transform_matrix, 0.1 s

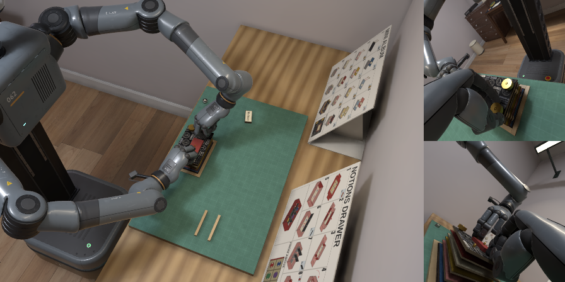R 571 111 90, 27 76 -59, 20 56 81, 0, tips 23 44 80, 23 37 118, 6 44 75, -13 41 66. L 587 217 94, 1 0 -100, 62 79 1, 17, tips 17 -30 123, 25 -64 124, 6 -64 124, -14 -43 57. Base. Camera 920 -566 1205, -22 55 -81, 93 38 0
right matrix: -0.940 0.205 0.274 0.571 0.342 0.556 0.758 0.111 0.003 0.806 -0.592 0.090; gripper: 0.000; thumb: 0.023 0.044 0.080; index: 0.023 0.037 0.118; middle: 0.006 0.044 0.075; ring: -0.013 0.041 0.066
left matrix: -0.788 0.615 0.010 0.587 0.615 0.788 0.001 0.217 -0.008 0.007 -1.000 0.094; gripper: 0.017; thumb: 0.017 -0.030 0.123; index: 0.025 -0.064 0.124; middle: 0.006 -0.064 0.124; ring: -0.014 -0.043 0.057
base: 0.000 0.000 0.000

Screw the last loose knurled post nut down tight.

right matrix: -0.940 0.205 0.274 0.571 0.342 0.553 0.760 0.117 0.004 0.808 -0.589 0.088; thumb: 0.023 0.045 0.080; index: 0.024 0.048 0.124
left matrix: -0.419 0.908 0.002 0.587 0.908 0.419 0.008 0.218 0.006 0.005 -1.000 0.092; gripper: 0.002; thumb: 0.017 -0.040 0.121; index: 0.025 -0.060 0.123; middle: 0.006 -0.060 0.123; ring: -0.013 -0.042 0.057
